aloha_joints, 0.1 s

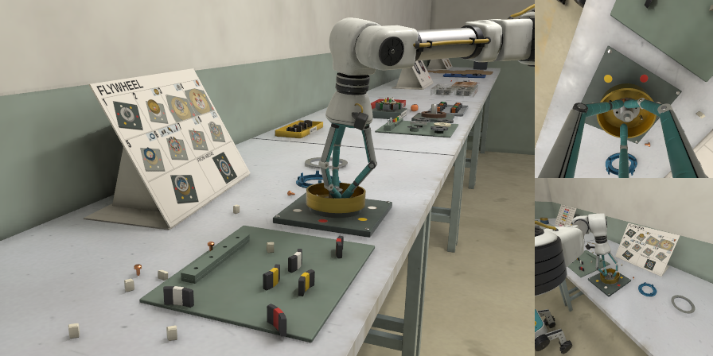R joints 101 79 -96 128 82 -88 50, 496 -397 45, 9 -9 -99, 100 0 9, 27, tips 0 -7 200, 6 4 199, -40 23 200. Torso joints 257. Base. Camera 207 598 356, 39 -88 -26, -91 -41 0
[1.764, 1.376, -1.679, 2.241, 1.427, -1.543, 0.869, 0.16, 0.000, -0.007, 0.200, 0.006, 0.004, 0.199, -0.040, 0.023, 0.200, 0.257, 0.000, 0.000, 0.000]

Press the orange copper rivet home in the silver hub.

[1.759, 1.377, -1.682, 2.244, 1.421, -1.538, 0.871, 0.16, 0.000, -0.008, 0.200, 0.006, 0.004, 0.200, -0.040, 0.023, 0.200, 0.257, 0.000, 0.000, 0.000]
